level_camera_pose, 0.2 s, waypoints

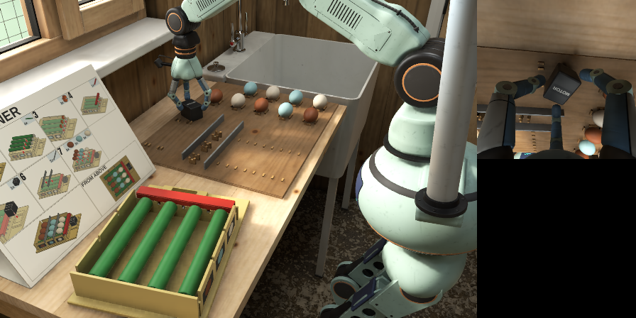R -149 591 1216, -1 100 0, 76 0 65, 68, tips 0 -29 146, 43 25 146, -42 24 147. Base. Camera 650, 0 55 84, 100 0 0
R463648554499600500576500565068t500500500i500500500m500500500 B500500500

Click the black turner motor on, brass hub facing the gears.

R463649554499600500576500565068t500499501
